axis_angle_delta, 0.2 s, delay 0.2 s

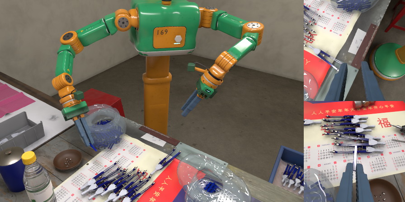R 411 -341 846, 57 32 -75, 49 -87 0, 5. L 370 9 912, -13 -48 -87, -97 25 1, 25. Camera 1067 -247 1412, -83 16 -53, 18 98 1

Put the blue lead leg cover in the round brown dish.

right position: -3.1 -7.5 -4.3; rotation: -0.08 0.00 -1.00 12.4; gripper: 0.5
left position: 0.0 0.0 0.0
